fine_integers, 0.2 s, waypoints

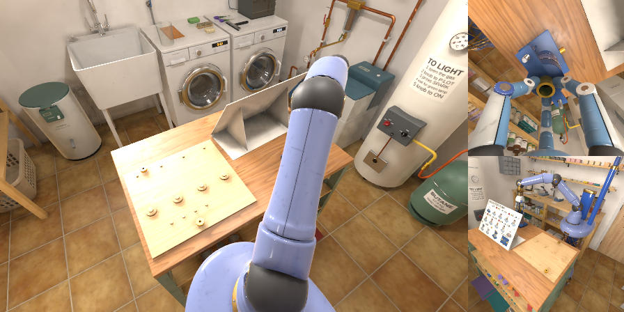R 430 -451 171, 2 0 -100, 50 -86 0, 22, tips 0 -19 146, 16 11 147, -16 10 146. Base. Head -29 49. Camera 9 113 755, 58 -32 -75, -48 -88 0
43040,-45105,17125,30330,8183,252,2244,0,-1940,14644,1614,1077,14658,-1588,1016,14614,0,0,0,-4989,8491

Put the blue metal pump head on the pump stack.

43108,-45035,16817,30324,8180,256,779,0,-148,13749,-297,-316,13455,151,-162,13595,0,6,0,-4987,8491
